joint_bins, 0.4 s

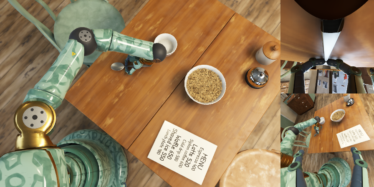R joints 92 42 -31 128 -75 87 -39, 322 -43 326, 24 72 -64, 69 -60 -41, 83, tips 0 -50 96, 0 49 97. L joints 82 66 -94 78 93 -112 99, 307 389 0, -69 5 -72, -7 -100 0, 2, tips 0 5 84, 0 -9 84. Torso joints 217. Camera 335 49 896, 2 24 -97, 99 -11 -1

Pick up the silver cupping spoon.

128 128 128 128 128 128 128 255 128 128 128 128 128 128 129 129 128 130 128 127 128 0 128 126 125 128 135 124 128
